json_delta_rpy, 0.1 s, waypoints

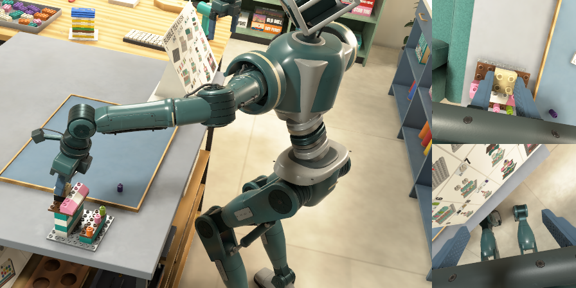R 411 -68 248, 0 0 -100, 0 -100 0, 110. L 169 774 131, 23 13 -97, 50 -87 1, 30. Base. Camera -687 1328 979, 49 -66 -57, -74 -66 13

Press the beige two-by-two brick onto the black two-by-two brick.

{"right": {"position": {"x": 0.2, "y": 1.3, "z": 0.5}, "rotation": {"roll": -0.1, "pitch": 0.0, "yaw": 0.0}}, "left": {"rotation": {"roll": -0.1, "pitch": 0.2, "yaw": 0.0}, "grip": 0.35}, "base": {"forward": 0.2, "left": -0.1, "turn_left": 0.0}}
